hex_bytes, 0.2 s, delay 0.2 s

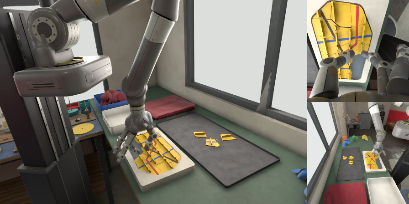R -88 480 696, 0 100 0, -89 0 -46, 18, tips 0 -22 175, 30 114 166, 0 20 178, -30 114 166. Base. Camera 560, -3 36 93, 100 8 0

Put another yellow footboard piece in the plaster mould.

8B05397FA805800635DEE80080080080080F7F4800800800800800800800800800
